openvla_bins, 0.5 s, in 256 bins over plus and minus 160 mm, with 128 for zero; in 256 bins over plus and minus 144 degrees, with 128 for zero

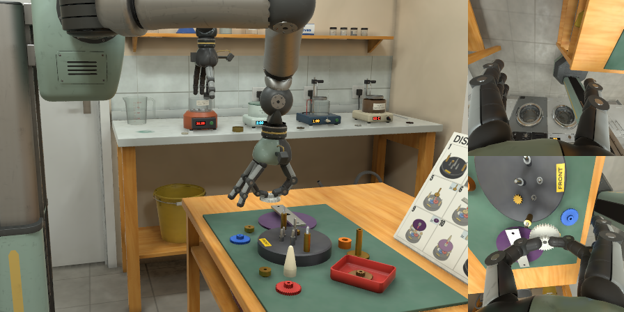R 85 99 1186, -5 98 21, -96 1 -28, 9, tips 0 -15 128, 23 78 145, 0 11 130, -23 88 141. L -92 -215 1664, -1 98 22, 28 21 -94, 126, tips 0 76 145, 23 -74 147, 0 -74 147, -23 -74 147. Base. Camera 1320, 1 -98 -22

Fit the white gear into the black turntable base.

149 161 100 128 128 128 0 128 128 128 128 128 128 128 128 128 128 128 128 128 128 128 128 128 128 255 128 128 128 128 128 128 128 128 128 128 128 128 128 128 128
